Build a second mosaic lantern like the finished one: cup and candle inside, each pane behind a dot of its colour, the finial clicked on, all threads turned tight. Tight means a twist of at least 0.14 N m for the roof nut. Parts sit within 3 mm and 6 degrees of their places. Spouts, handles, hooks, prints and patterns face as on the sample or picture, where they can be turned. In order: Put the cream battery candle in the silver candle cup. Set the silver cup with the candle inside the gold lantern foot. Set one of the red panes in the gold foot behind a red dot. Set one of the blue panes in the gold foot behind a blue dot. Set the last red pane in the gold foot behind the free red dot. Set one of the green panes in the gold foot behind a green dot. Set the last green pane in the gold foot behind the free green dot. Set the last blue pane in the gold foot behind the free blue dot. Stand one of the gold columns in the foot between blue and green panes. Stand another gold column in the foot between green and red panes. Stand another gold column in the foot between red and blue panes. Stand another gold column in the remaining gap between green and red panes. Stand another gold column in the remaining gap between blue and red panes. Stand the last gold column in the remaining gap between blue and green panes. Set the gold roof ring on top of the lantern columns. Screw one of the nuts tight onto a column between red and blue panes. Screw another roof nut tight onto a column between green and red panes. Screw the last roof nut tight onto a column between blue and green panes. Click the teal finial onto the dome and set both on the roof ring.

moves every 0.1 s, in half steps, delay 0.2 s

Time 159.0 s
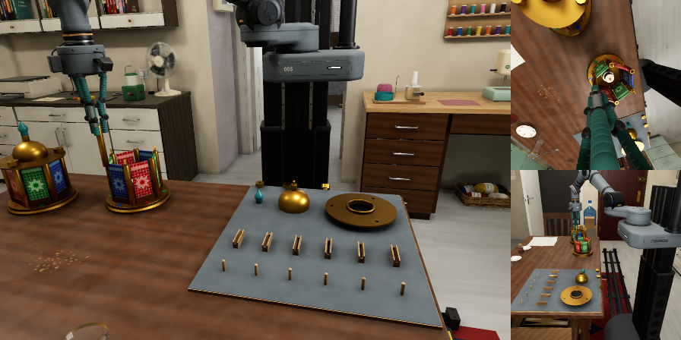C522 R397555456499600500485499599014e446450475

R500562500
R500580500
R500576500
R501562498500500500500
R501542498
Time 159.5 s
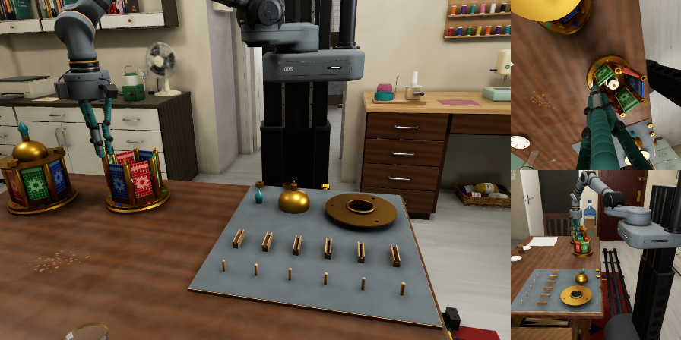C522 R397572456499600500485499599014e441460473

R500526500
R500512500
hold
hold
hold
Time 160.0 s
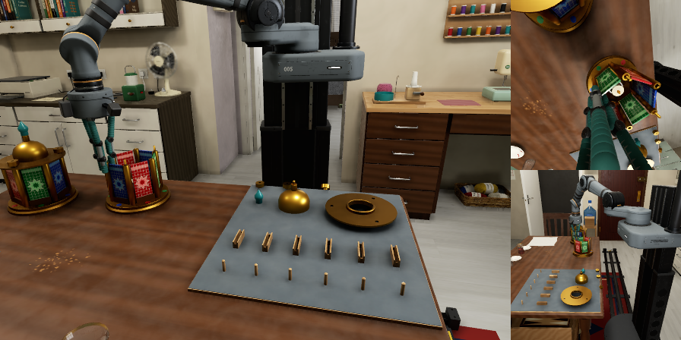C522 R397578456499600500485499599014e439465472

R500500500500500500512
hold
hold
hold
hold
hold
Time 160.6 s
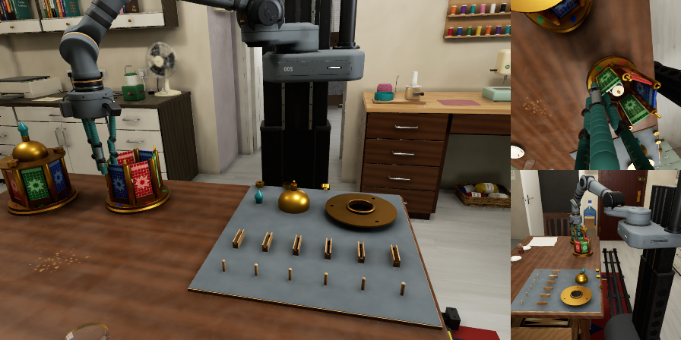C522 R397578456499600500485499599026e439465472

hold
hold
R502476501
R503450499
R508432498500498500500
R518428497500496500500
